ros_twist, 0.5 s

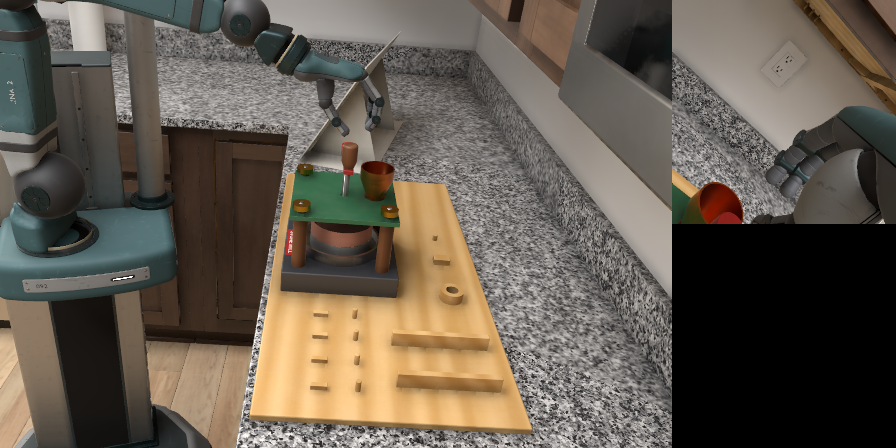R 236 489 1202, 15 33 -93, 31 88 36, 26, tips 16 26 124, 24 67 125, 6 67 125. Base. Camera 1142 134 1556, -82 30 -49, 31 95 8

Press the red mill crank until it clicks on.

twist: {linear: {x: -0.016, y: -0.010, z: -0.014}, angular: {x: -0.53, y: 0.24, z: -0.02}}
gripper: {position: 0.026}
thumb: {thumb_x: 0.000, thumb_y: 0.000, thumb_z: 0.000}
index: {index_x: 0.000, index_y: 0.000, index_z: 0.000}
middle: {middle_x: 0.000, middle_y: 0.000, middle_z: 0.000}
cmd_vel: {linear: {x: 0.000, y: 0.000}, angular: {z: 0.000}}
